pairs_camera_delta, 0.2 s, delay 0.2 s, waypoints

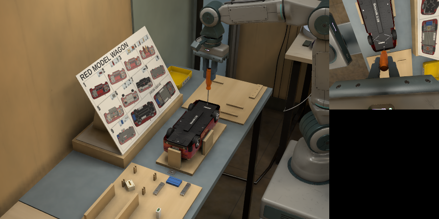R 155 -119 1511, 1 82 57, -82 -32 48, 17. Camera 983, -2 -82 -57

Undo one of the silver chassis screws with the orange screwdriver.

position x=+0 y=+1 z=-2 rotation rx=+0.9 ry=+46.5 rz=+31.9 grip=-17
